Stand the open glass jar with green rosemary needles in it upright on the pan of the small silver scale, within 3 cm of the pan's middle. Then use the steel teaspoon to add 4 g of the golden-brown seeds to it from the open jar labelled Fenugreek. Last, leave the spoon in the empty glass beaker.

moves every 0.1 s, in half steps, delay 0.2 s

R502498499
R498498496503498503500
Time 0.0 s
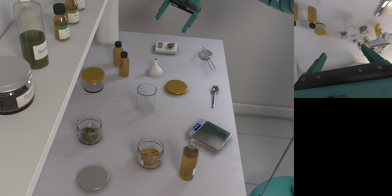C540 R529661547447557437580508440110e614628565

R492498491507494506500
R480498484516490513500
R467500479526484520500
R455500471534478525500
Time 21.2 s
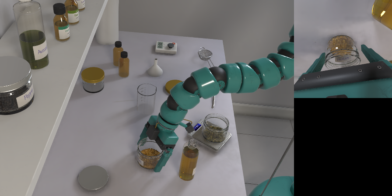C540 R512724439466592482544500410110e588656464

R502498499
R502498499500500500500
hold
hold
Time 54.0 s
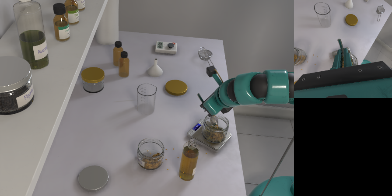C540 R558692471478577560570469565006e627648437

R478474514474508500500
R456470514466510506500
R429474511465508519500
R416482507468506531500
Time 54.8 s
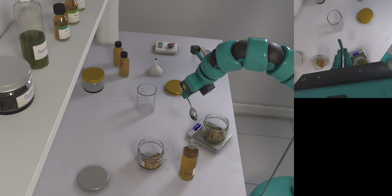C540 R539685474468588534576503564006e614638442

hold
hold
R502498499
hold
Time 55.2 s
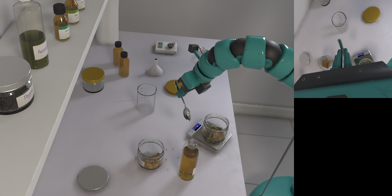C540 R537685474463588531576509564006e614638443

R497498503500496500500
R489496509501490497500
R472494521500482496500
R451492534499474494500
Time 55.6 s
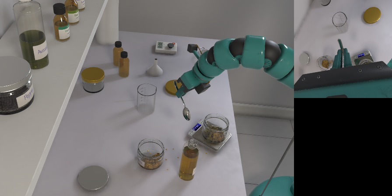C540 R536685475463588530575509566006e613638443

R437492546498468494500
R429490554498466494500
R427488557498466496500
R425486558501464497500
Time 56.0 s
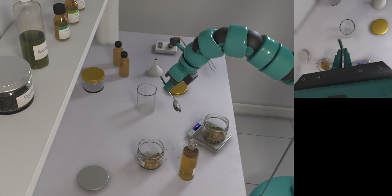C540 R524684482462590523561506579006e603637450

R429488554499464498500e431482573
R435488547499464498500
R448488535498468501500
R467490525499476503500
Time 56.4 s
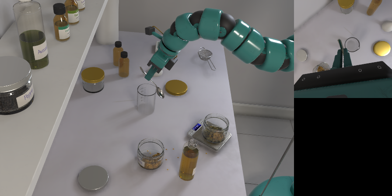C540 R509683494461591513539503592006e587635465

R485494511501486502500
R494496502500494500500
hold
hold
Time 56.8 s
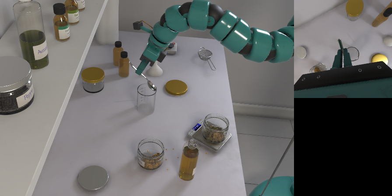C540 R502682498459591507525503597006e580633475

R503496501501500502500
hold
hold
R503500507501500508500
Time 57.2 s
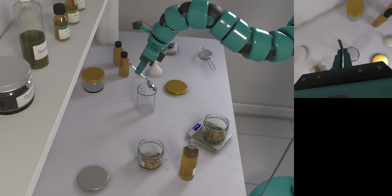C540 R502682499459591507524504597006e579633476

R503506518503500518500
R508522525509500531500
R511534526512500538500
R518548516511502537500
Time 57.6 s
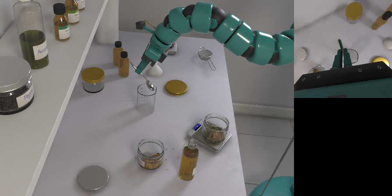C540 R502683501451587508524504597006e582636475

R520558507508502529500
R521564498505500517500
R521562493503500507500
R515548494502500504500
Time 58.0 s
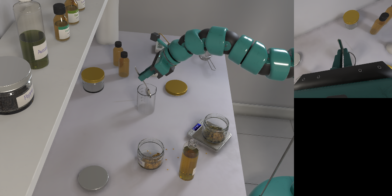C540 R505694504433573514524503597007e597648471

R511538495e512516502
R508524499e504508500
R507514497
hold
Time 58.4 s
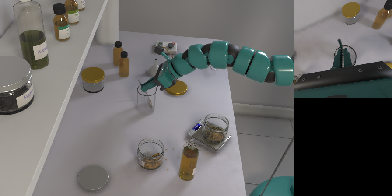C540 R507704503431571515524503597007e602655471

hold
hold
hold
R503498501500500500511
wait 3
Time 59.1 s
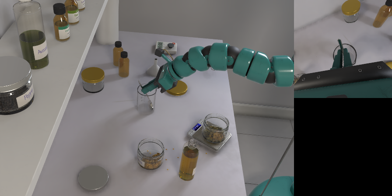C540 R507705503432572514524503597007e603655471

R504496498
R507488497
R514476496
R528456495
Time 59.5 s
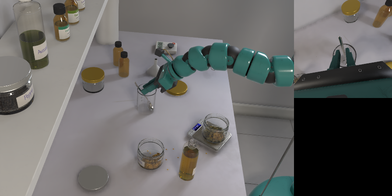C540 R508705503432572514524503597018e603655471

R541438494500500500520
R548424490
R552420489500502500540
R546422491502502499540e527476477
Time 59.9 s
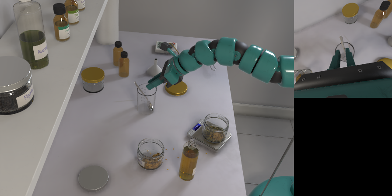C540 R513697502432572514523503597018e606652466

R534428494502502499540e518488490
R520444496501500502540e506486493
R510462498501500502540e499486494
R504480498500502500534
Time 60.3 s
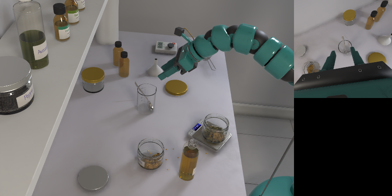C540 R523681500432572514523503597057e613646461

R502490499
R502498499500500500500
R504498500
hold
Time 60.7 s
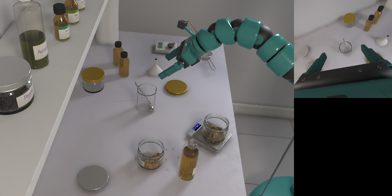C540 R523676500432572515524503597110e612644460

hold
hold
hold
hold
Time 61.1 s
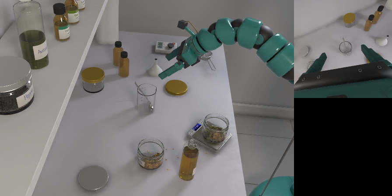C540 R524676500432572514524503597110e613644460

hold
hold
hold
hold
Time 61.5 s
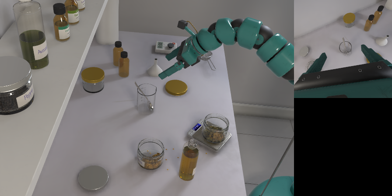C540 R524676500432572514524503597110e613644460

hold
hold
hold
hold
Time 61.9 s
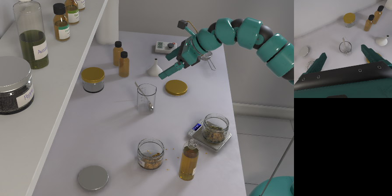C540 R524676500432572514524503597110e613644460

done
